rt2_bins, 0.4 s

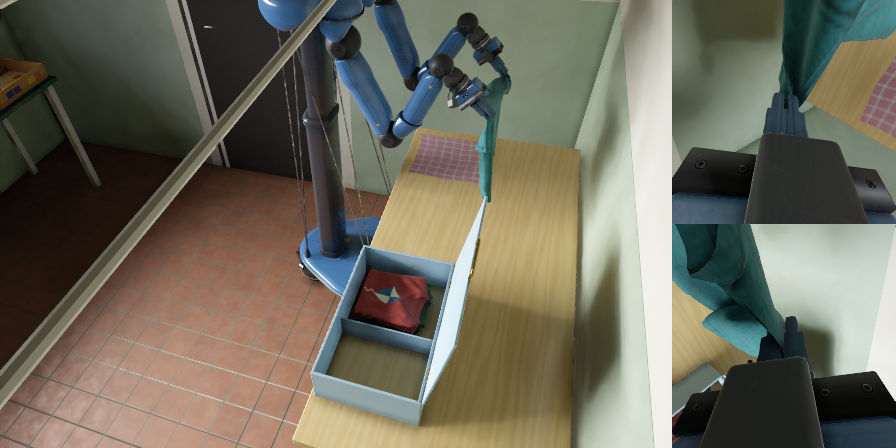R 560 -201 519, 75 0 -67, 67 0 75, 7. L 560 158 480, 67 0 -74, -74 -1 -67, 2. Base. Camera 651 -1688 1469, -29 65 -70, 94 35 -7

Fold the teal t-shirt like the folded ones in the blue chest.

0 128 128 128 128 128 128 241 128 128 128 128 128 128 254 128 128 128
